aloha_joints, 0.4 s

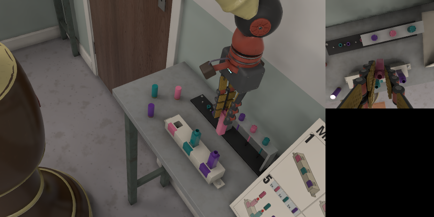R joints 41 31 24 75 0 50 -28, 539 -446 148, 1 0 -100, -24 -97 0, 18. Torso joints 261. Base. Camera 92 -730 729, 43 50 -76, 81 -59 7
[0.723, 0.537, 0.419, 1.300, 0.004, 0.870, -0.485, 0.14, 0.261, 0.000, 0.000, 0.000]

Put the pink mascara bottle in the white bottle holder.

[0.683, 0.352, 0.465, 1.480, 0.002, 0.837, -0.557, 0.10, 0.261, 0.000, 0.000, 0.000]
